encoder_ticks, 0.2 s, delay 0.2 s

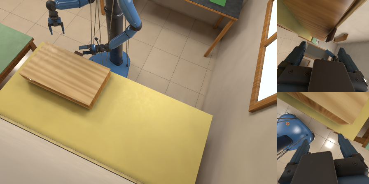R joints 15 -23 129 14 -93 -69, 343 -229 166, 27 18 -95, 82 -56 13, 83. L joints -32 -32 87 155 -30 -58, 310 17 110, 71 -69 -12, 22 6 97, 94. Torso joints 831. Base. Camera 780 885 1403, -35 -18 -92, -63 77 9
2215,1787,3512,2206,995,1262,83,1685,1689,3040,3809,1709,1388,94,831,0,0,2048

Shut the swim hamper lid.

2215,1787,3512,2206,994,1262,94,1679,1689,3042,3819,1712,1380,94,831,0,0,2048
